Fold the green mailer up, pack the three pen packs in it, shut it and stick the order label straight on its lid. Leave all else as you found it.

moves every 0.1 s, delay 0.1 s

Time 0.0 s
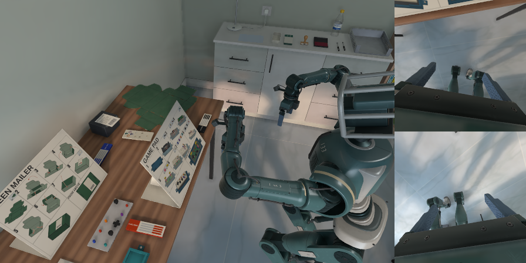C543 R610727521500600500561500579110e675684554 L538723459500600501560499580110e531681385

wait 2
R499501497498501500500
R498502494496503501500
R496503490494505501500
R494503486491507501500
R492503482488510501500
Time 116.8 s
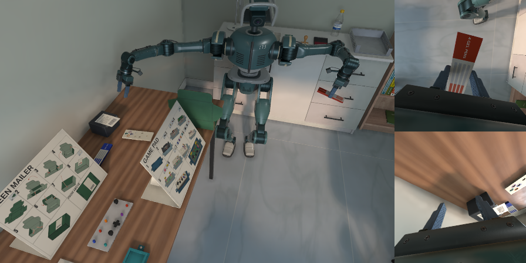C543 R384734582471592475566500425070e449696654 L694739592483598503549506587046e714700659

B481461557
B481461555
B482462553
B483464551
B483467549
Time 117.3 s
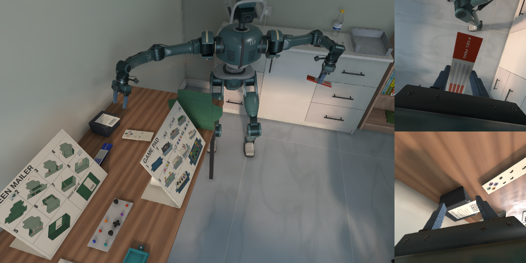C543 R387734555477592469580500440070e435696639 L688739628482598499530506595046e694700699

B484469545
B486472540
B488475536
B489479531
B491482527
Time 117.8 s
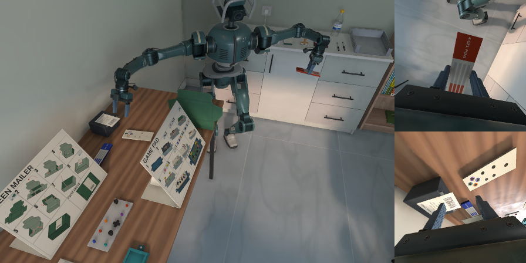C543 R393734536482592466589500453070e427696625 L679739655483598497514506599046e672700726

B493485521
B495489515
B496494510
B498497504
B499497502
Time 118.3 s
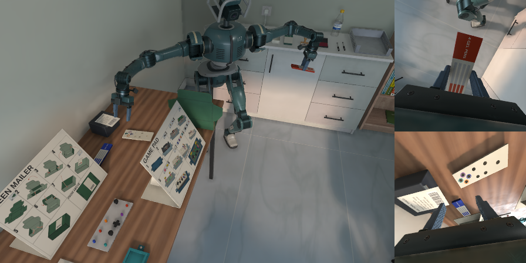C543 R396734528484592465591500459070e424696619 L674739665483598496508506599046e661700738

B499494503
B498489506
B497484508
B496480510
B496476512
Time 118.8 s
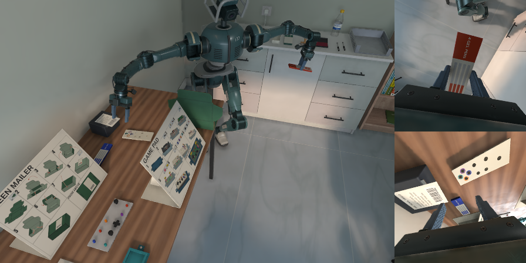C543 R394734525485592465592500461070e420696617 L669739667483598495506506600046e656700739

B495472514
B494469516
B494467517
B494465518
B494463519
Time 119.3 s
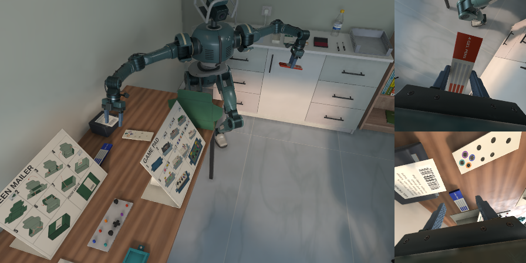C543 R387734516487592464594500466070e409696609 L654739673483598494501506600046e638700744

B494463519
B493462520
B493462520
B494464519
B494465518
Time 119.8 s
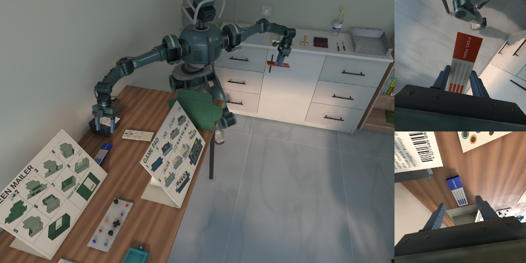C543 R379734503490592463596500473070e395696597 L634739680484598493493506600046e613700749

B494467517
B495470515
B495472514
B496476512
B496480511
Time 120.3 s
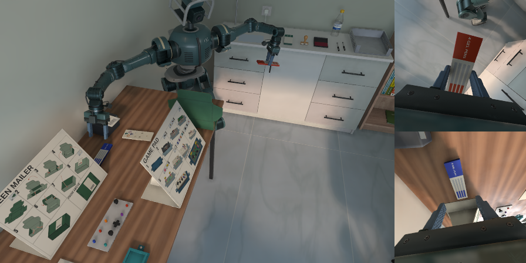C543 R374734491492592463598500479070e383696586 L617739683484598492487506599046e591700751

B497485508
B498489506
B499493503
hold
hold
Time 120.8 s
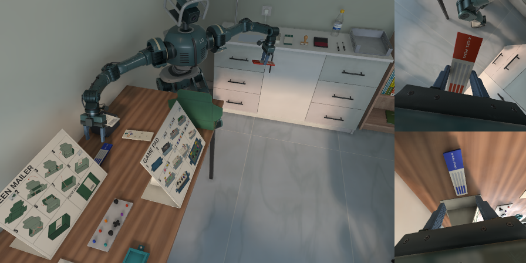C543 R372734487493592462598500481070e378696581 L611739685485598492485506599046e582700752

hold
hold
hold
R502515502 L490500487500501500500
R504529504500501500500 L479500473500502499500
R504536504500502500500 L472499464501503498500
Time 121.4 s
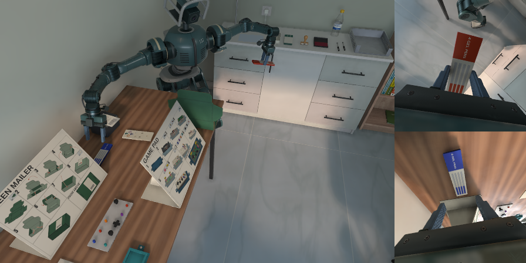C543 R373736488493592462598500481070e378697582 L609739683484598492486506599046e583700751

R504532504 L470499462501503498500
R503519503 L470500461500503499500
R501506501 L469500461500504499500
L469499460500504499500
R500500500 L470499460500503499500
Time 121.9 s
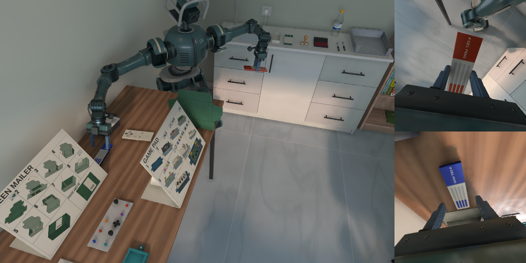C543 R374749489492592462598500480070e375700584 L593739663487599494492505600046e594697740

L470500460500503499500
L469500460500504499500
L469500460500504499500e520495447
L470499461500503499500e516494445
L469499460500503499500e512492442
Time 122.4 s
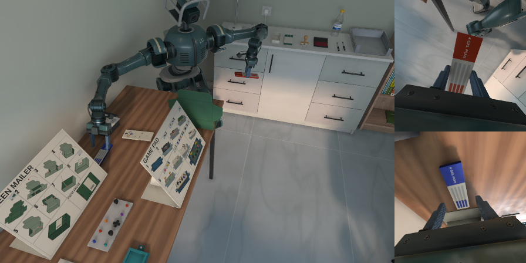C543 R374749489492592462598500480070e375700584 L575739641489599496499504600046e606696714

L469500460500503498500
L469500460500503498500
L469500460500504499500
L469499460500504499500
L470499461500503499500
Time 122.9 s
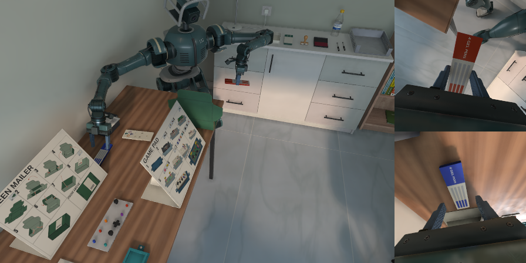C543 R374749489492592462598500480070e375700584 L558738620492600497505503600046e608692681

L470500460500503499500e483493447
L469500460500503499500
L469499460500503498500
L470500460500504498500
L470500460500504499500
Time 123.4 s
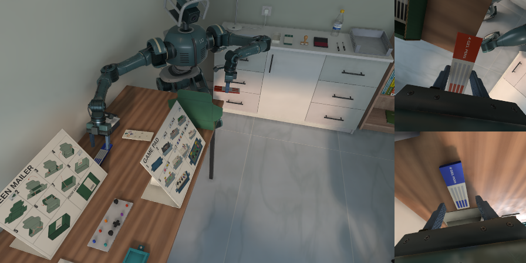C543 R374749489492592462598500480070e375700584 L540738599494600499511502599046e597690652

L470500460499503499500
L470499461499503499500e465494464
L469499460500504499500
L469499459500504498500
L470500460500503498500
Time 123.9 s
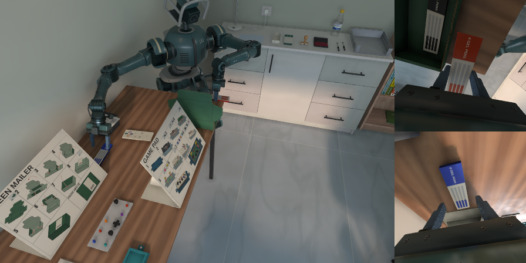C543 R374749489492592462598500480070e375700584 L523738578497600500517501598046e578688631

L469500462499503499500
L467500466499504499500
L468500480500503498500
L472500495500502499500
L485500501e490495497
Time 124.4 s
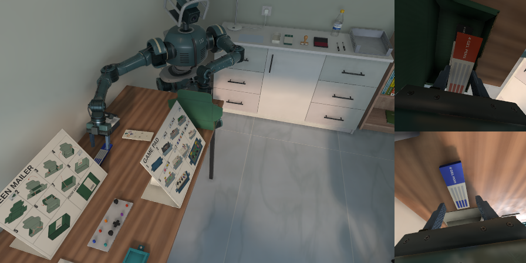C543 R374749489492592462598500480070e375700584 L504738562500600501523499597046e553689619

L495500501499501500500e498495500
Le500498500
hold
hold
hold
hold
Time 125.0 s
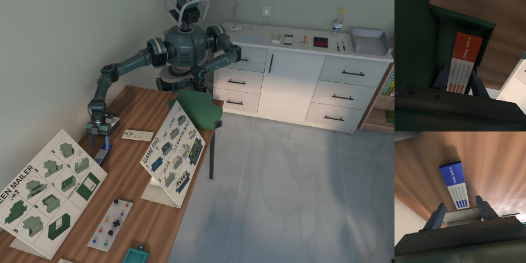C543 R374749489492592462598500480070e375700584 L500738562500600500525500597046e550688618

R500508499501501499489 L498516497500499500500
R500517498 L497533494500498500500
R500522499 L497540495500498500500
R499521500 L499536499
R500516501 L500525501
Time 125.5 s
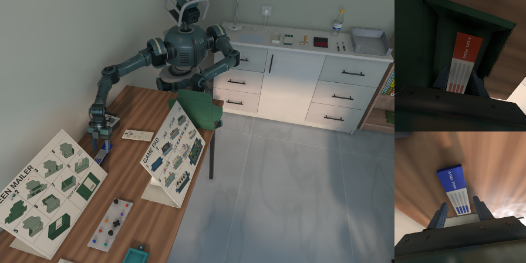C543 R374756489493593463598500479059e376702583 L499752560500600500522500597046e548694617

R500512500 L500512500
R500507500 L500504500
R500504500
hold
hold
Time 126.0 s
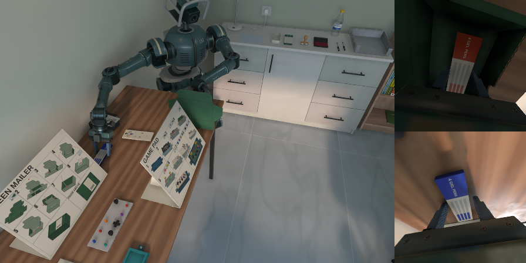C543 R374761489492593463598500479059e377703583 L499757560500600500522500597046e548698617

R500500500500500500491 L500500500500500500511
hold
hold
hold
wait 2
R500500500500500500497 L501483500
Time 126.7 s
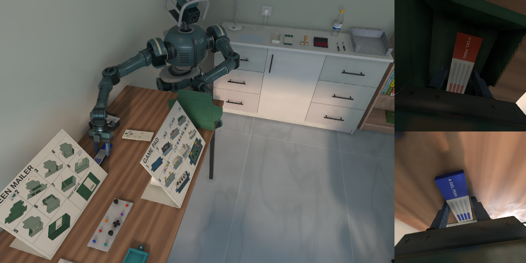C543 R374761489492593463598500479050e377703583 L499757560500600500522500597057e548698617

R500499500500500500496 L501465501e502480501
R500491500 L500457501e501475502
R500482500500500500497 L500461501e499477502
R500470500 L500475501e499488501
R500463500 Le499496500
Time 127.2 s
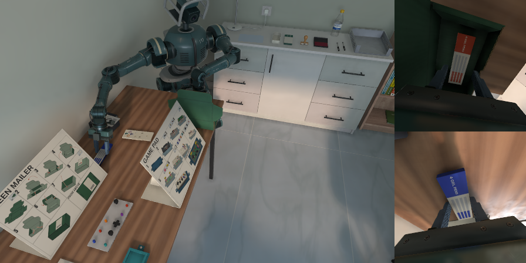C543 R374757489493593463598500479045e376702584 L500741561500600500522500597057e549689618

R500474500500500500496
R499492500500500501509
hold
R500500500
hold
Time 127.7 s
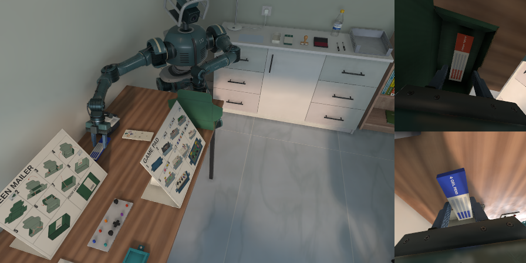C543 R374747489492593463598500479045e376700584 L500738561500600500522500597057e549688618

hold
R513494502502504499500 L509500506499496505497
R527489505504508498500 L519499512499492510500
R542490508505510499500 L527498516498490513497
R548496510505511499500 L527498518498489514500
R551499511505512499500e514497488 L527498518498489514497
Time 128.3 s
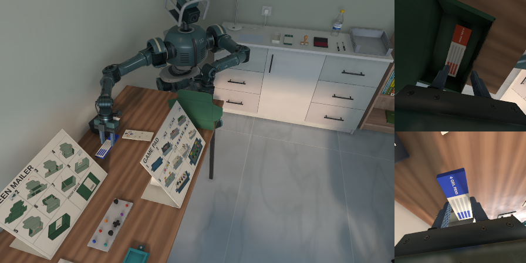C543 R387744491490595469595500467045e379699581 L508738566486599497511505599051e563691622

R551497514505512498500e514495489 L528498518498489514500
R545493522503511499500 L528498518498489514497
R537489531500511501500 L528498518498489514500e539514538
R529485539498511502500 L528498518498489514497e536513541
R523482543497511503500 L527498518497489514500e530514540
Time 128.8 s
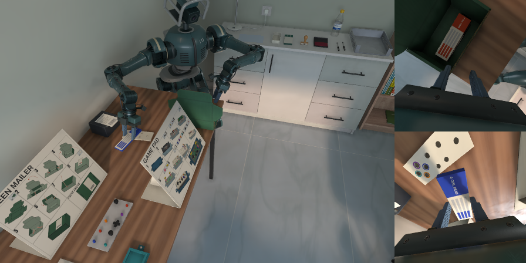C543 R411740501484596475585501448045e383698578 L524737575462592487488509599042e587698639

R521482544496510503500 L527499518498489514497e528515544
R521482544496510503500 L528499518498489514500
R521482544496511504500 L528498517498489514497
R521481543496510504500 L527497517497489513500
R519484539497509503500 L524499515498490512497
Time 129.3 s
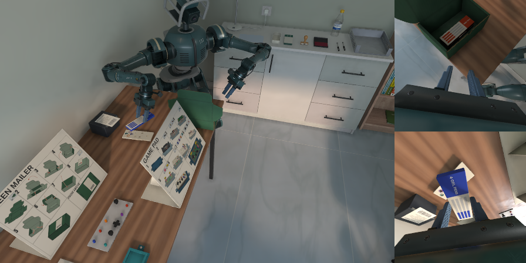C543 R424731524473592472574501432045e379696581 L539736584444578474465506594036e602706662

R516486534498508502500 L522499514498491511500
R517487533498508502500e510483494 L520499512498492510497
R520489535498509503500e512467494 L517499511499494508500
R521491537497510503500e516463494 L514499509499495507497
R524499539499512502500e522470491 L509500505499496504500
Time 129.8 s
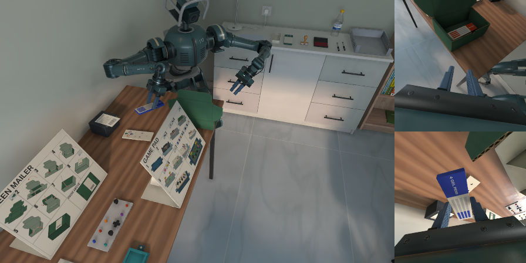C543 R436724543464589472562500422045e383689578 L550735591435566463451501587027e607710681

R529505542500514500500e530474488 L504500502
R532509543501515500500e536472488
R534510542501515500500e541467491
R537511534501516499500e546465495
R541512524501517498500e549471496
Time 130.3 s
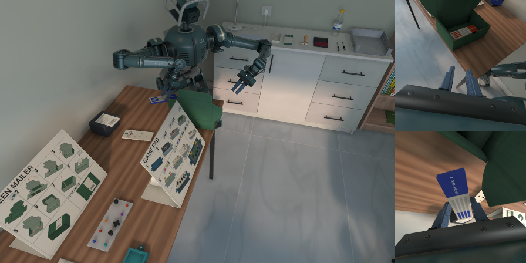C543 R453727565456588481540500408045e400672572 L552735591435564460449500586027e608710685

R545512510501518497500e550486494
R549512499501519496500e548498493
R550513494501519496500
R551513492501518496500
R551513492501518496500
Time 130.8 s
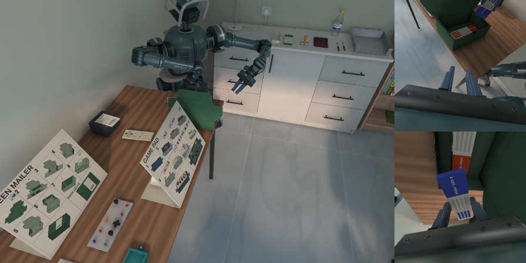C543 R477733566457590497506500400045e426665568 L552735591435565461449500586027e608710685

R550513492500518496500
R543511494500516496500
R534508495500513497500
R519505497500507498500
R507503498
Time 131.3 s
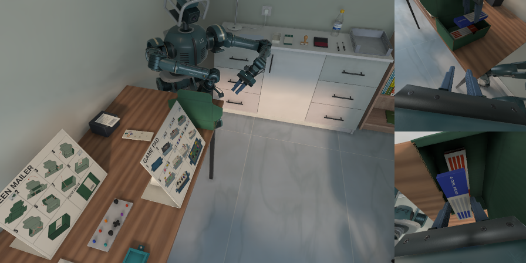C543 R499738562462592509478500403045e447672567 L552735591435565461449500586027e608710685

R501500499e500497501
hold
hold
hold
R500513498
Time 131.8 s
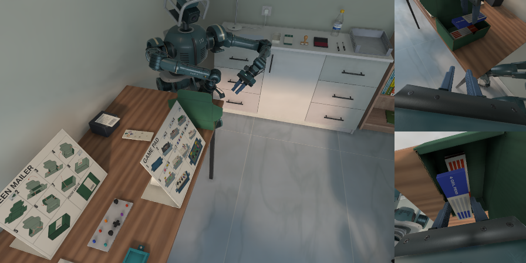C543 R500739561463592509477500403045e448672568 L552735591435564461449500586027e608710685

R500526496
R499533497
R500530499
R500521500
R500511500e501503500
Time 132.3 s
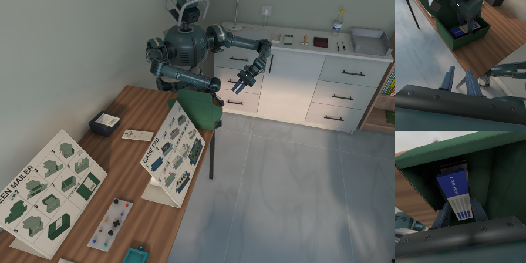C543 R499752560462592509477500403045e449679566 L552735591435564461449500586027e608710685

R500504500500500499509e501500500
R500504500501500499511
hold
hold
hold
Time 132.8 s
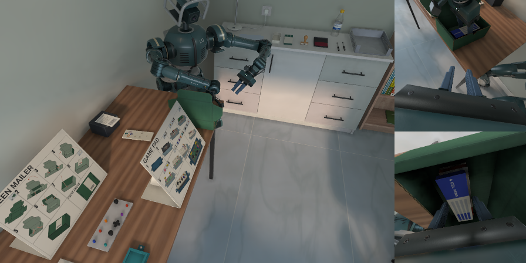C543 R499754560463592509477501403057e450680566 L552735591435564461449500586027e608710685

hold
hold
R498482501499500498500
R497467503499500496500
R495468505498501490500e473478500
R494479508497501486500
